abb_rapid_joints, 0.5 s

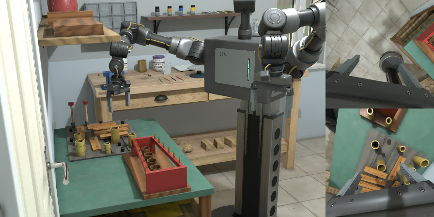R joints 124 57 -130 110 -74 13 -140, 466 -444 207, 0 0 -100, 99 13 0, 110. L joints -38 140 43 100 -76 35 138, 503 389 362, 0 0 -100, 0 -100 0, 110. Torso joints 723. Base. Camera 1591 967 740, -68 -67 -29, -70 72 -3
T_ROB_R: MoveAbsJ [124.1,57.5,-130.4,109.6,-74.2,12.9,-139.7], vmax, fine, tool0;
T_ROB_R: g_MoveTo 110.0;
T_ROB_L: MoveAbsJ [-37.6,139.9,43.0,100.2,-75.5,35.4,138.4], vmax, fine, tool0;
T_ROB_L: g_MoveTo 110.0;
Set_torso [723.3];
Set_base [0.0,0.0,0.0];

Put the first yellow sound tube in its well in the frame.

T_ROB_R: MoveAbsJ [123.9,57.3,-130.4,109.1,-74.0,13.0,-139.9], vmax, fine, tool0;
T_ROB_L: MoveAbsJ [-37.8,140.0,42.9,99.9,-75.5,35.5,138.2], vmax, fine, tool0;
Set_base [32.2,0.0,0.0];
